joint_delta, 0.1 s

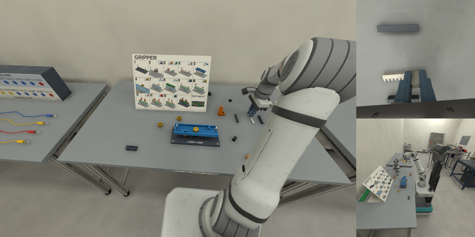R joints 23 23 100 0 57 -118, 540 -207 25, 0 0 -100, 100 7 0, 12. Torso joints 328. Base. Camera 3 156 524, 68 6 -73, 8 -100 0

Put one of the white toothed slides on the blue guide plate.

R499499501500500503489 B500500500
